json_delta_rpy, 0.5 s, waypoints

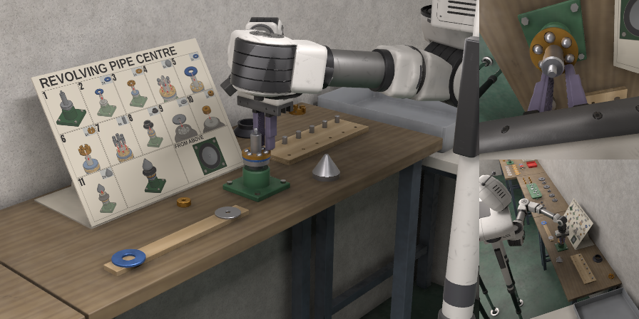R 623 58 955, 0 0 -100, 100 0 0, 18. Base. Camera -402 1193 1524, 65 -67 -37, -72 -69 -2

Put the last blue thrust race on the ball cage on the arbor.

{"arm": {"position": {"x": 0.3, "y": 0.3, "z": 38.5}}, "base": {"forward": -0.1, "left": 0.1, "turn_left": 0.0}}
